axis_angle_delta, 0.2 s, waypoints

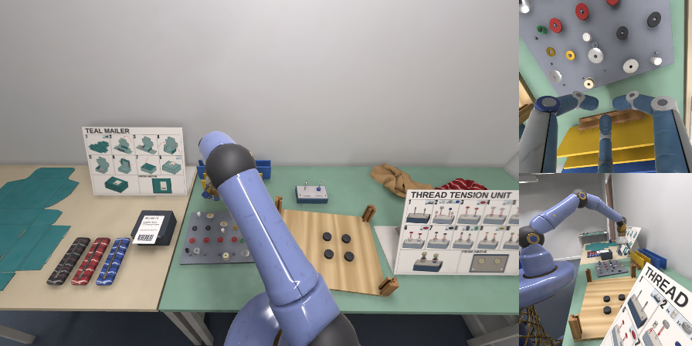R 615 83 90, -5 -4 -100, 92 39 -7, 23, tips 0 -20 133, 17 10 133, -17 10 133. Base. Camera 19 126 788, 69 -22 -69, -31 -95 0

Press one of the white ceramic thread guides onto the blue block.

position: 0.4 5.4 -1.2; rotation: 0.17 -0.33 -0.93 3.8; thumb: 0.0 0.0 0.0; index: 0.0 0.0 0.0; middle: 0.0 0.0 0.0
